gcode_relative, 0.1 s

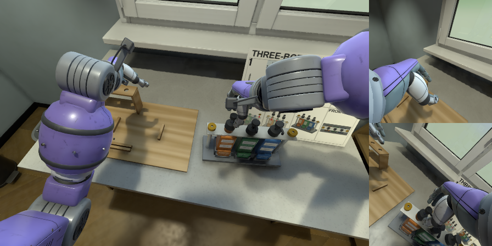R 441 -118 211, -1 0 -100, 100 8 0, 42, tips 15 19 125, 23 75 125, 7 75 126, -10 40 66. L 538 157 242, 45 -44 -78, -71 -71 0, 26, tips 15 -19 124, 15 -76 126, 6 -44 74, -10 -41 66. Base. Head 3 54. Camera 147 4 574, 58 3 -81, 5 -100 0

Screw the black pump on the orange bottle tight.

T1 G91 G1 X0.0 Y0.0 Z-9.9 A0.0 B-0.2 C0.0 S41.6
T2 G91 G1 X0.0 Y0.0 Z0.0 A0.0 B0.0 C0.0 S26.1
